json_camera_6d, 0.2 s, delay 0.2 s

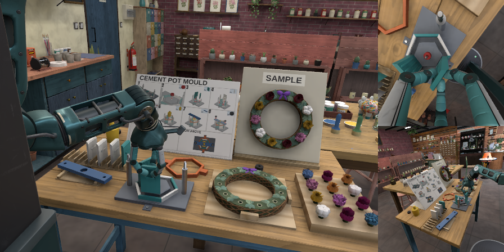R -111 129 780, -3 91 41, -21 40 -89, 14, tips 0 -19 152, 11 6 150, -12 7 151. Base. Camera 520, 4 -93 -37
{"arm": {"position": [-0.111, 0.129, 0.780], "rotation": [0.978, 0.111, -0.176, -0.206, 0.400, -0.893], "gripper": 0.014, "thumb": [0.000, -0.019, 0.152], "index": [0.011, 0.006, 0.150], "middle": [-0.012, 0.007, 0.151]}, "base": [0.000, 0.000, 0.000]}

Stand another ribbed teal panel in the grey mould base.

{"arm": {"position": [-0.109, 0.135, 0.781], "rotation": [0.976, 0.122, -0.181, -0.215, 0.398, -0.892], "gripper": 0.000, "thumb": [0.000, -0.001, 0.143], "index": [0.008, -0.004, 0.147], "middle": [-0.007, -0.004, 0.146]}, "base": [0.000, 0.000, 0.000]}
